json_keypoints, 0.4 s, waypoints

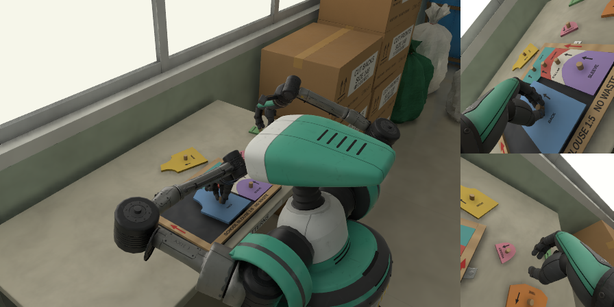R 482 -431 127, 0 0 -100, 94 -35 0, 23, tips 15 28 125, 23 65 125, 6 66 126, -10 40 66, -22 39 59. L 421 -93 50, 1 2 -100, -90 44 0, 5, tips 15 -36 125, 24 -55 126, 7 -59 126, -10 -43 56, -22 -42 51. Base. Camera -188 719 891, 48 -68 -55, -81 -59 1
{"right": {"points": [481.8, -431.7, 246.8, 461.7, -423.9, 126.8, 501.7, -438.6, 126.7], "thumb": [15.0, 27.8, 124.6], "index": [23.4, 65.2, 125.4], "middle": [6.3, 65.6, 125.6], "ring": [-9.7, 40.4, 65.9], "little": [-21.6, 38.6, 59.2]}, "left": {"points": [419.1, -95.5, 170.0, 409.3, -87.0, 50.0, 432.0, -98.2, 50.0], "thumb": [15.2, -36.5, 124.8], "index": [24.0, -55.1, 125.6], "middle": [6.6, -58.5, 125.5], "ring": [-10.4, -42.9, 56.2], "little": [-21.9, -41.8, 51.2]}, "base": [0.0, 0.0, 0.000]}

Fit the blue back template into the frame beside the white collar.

{"right": {"points": [481.7, -431.7, 246.8, 461.6, -423.9, 126.8, 501.8, -438.7, 126.7], "thumb": [14.9, 27.9, 124.6], "index": [24.3, 65.6, 125.4], "middle": [6.3, 65.8, 125.6], "ring": [-9.8, 40.7, 65.2], "little": [-21.1, 39.3, 59.0]}, "left": {"points": [418.5, -97.0, 159.7, 411.6, -88.9, 39.7, 429.5, -97.8, 39.8], "thumb": [16.1, -46.3, 122.0], "index": [22.4, -49.7, 124.0], "middle": [6.3, -53.2, 123.3], "ring": [-10.6, -43.3, 56.0], "little": [-21.2, -41.0, 51.7]}, "base": [0.0, -0.1, 0.000]}
